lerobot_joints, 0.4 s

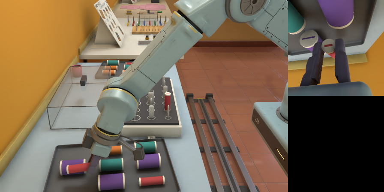R joints -31 54 -17 87 18 22 -10, 682 217 64, 39 5 -92, -13 99 0, 19. Torso joints 522. Base. Camera 547 761 514, 1 -90 -43, -100 -1 0
{"j1.pos": -30.8, "j2.pos": 54.5, "j3.pos": -16.6, "j4.pos": 86.9, "j5.pos": 17.8, "j6.pos": 21.5, "j7.pos": -9.7, "grip.pos": 27, "t1.pos": 521.6, "forward.pos": 0.0, "left.pos": 0.0, "turn_left.pos": 0.0}

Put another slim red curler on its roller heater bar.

{"j1.pos": -20.0, "j2.pos": 48.9, "j3.pos": -9.2, "j4.pos": 83.2, "j5.pos": -5.4, "j6.pos": 59.2, "j7.pos": -14.1, "grip.pos": 14, "t1.pos": 521.4, "forward.pos": 0.0, "left.pos": 0.0, "turn_left.pos": 0.0}
